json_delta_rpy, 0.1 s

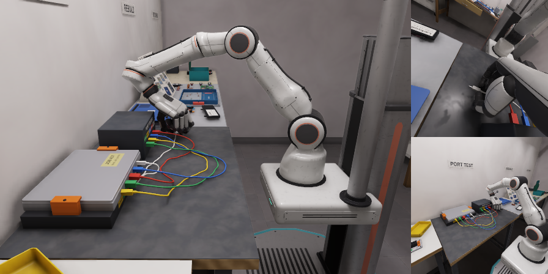R 519 -202 3, -3 -12 -99, -98 21 0, 6, tips 25 47 154, 25 87 157, 9 61 106, -14 57 94, -31 56 85. Base. Camera 404 935 417, 0 -94 -35, -100 0 0

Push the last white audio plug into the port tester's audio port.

{"arm": {"position": {"x": -0.2, "y": 0.0, "z": -2.7}}}
